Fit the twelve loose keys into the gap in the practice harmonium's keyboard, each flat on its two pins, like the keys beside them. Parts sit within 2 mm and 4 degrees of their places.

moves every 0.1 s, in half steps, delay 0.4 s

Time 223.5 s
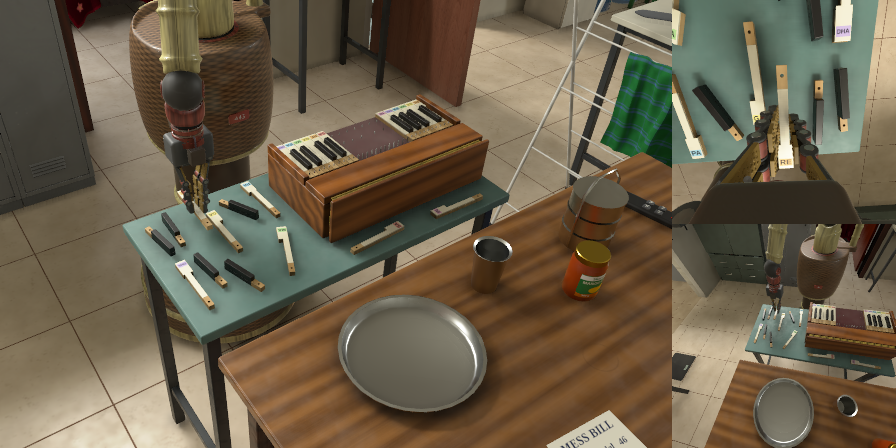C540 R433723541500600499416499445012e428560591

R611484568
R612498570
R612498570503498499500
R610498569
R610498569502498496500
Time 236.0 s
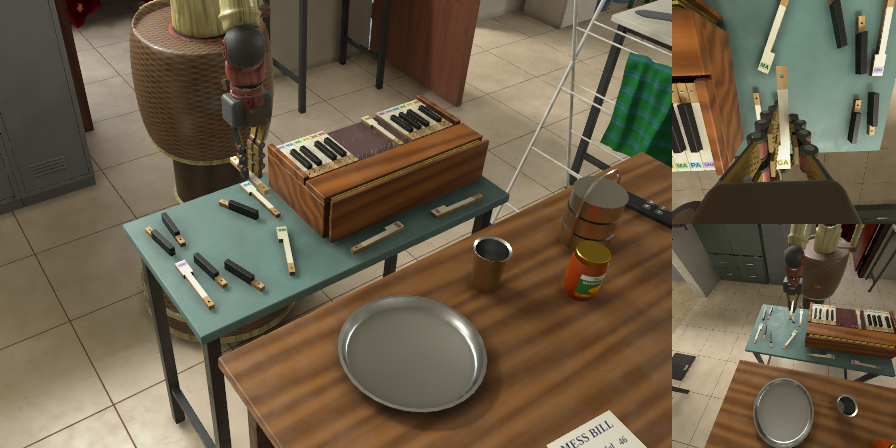C540 R465703547499600499418499442012e443549607

R597498578
R597498578
R597498578
R597498578
R595498577
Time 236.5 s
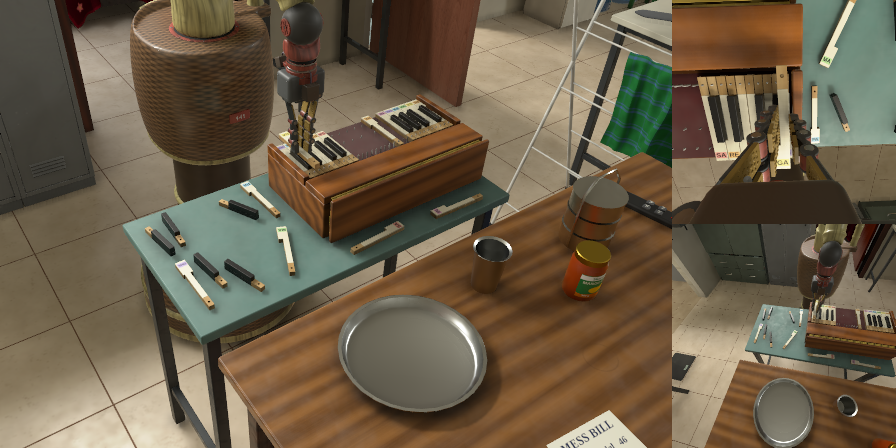C540 R491701568499600499418498442012e456546618

R595498577
R590500574
R571502558502502496500
R548506539
R522516518
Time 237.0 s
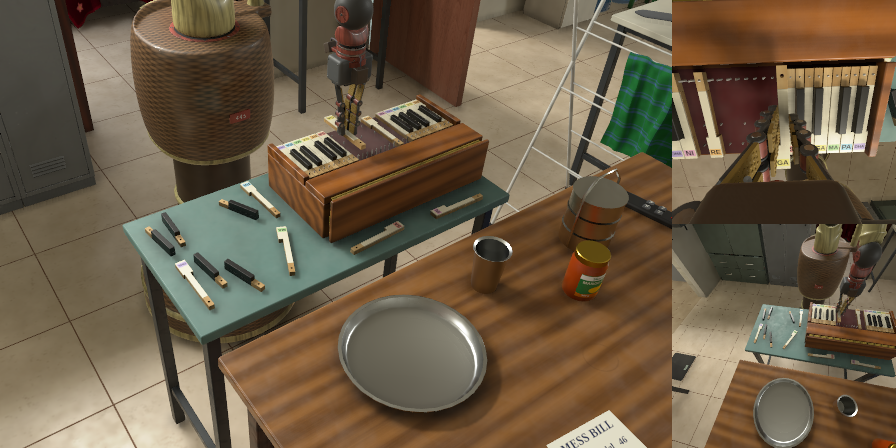C540 R517701588499600499418498442012e469546629

R506524505
R497518501
hold
hold
hold
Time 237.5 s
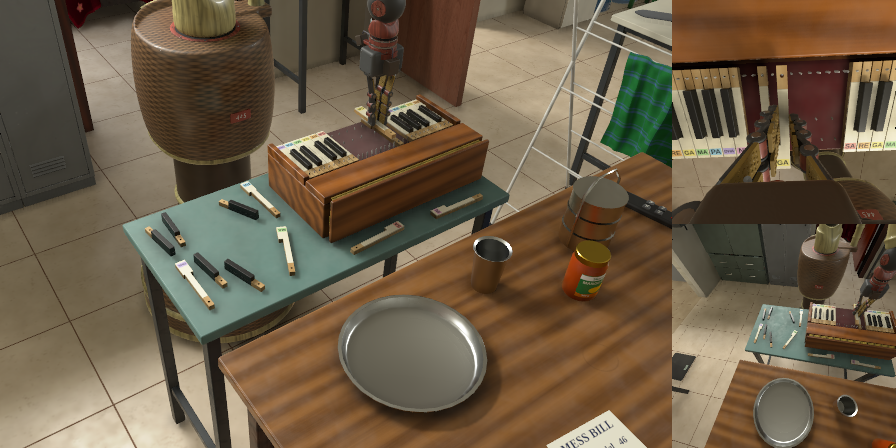C540 R533703601500600499418499443012e478550634

hold
hold
hold
R496498500
hold
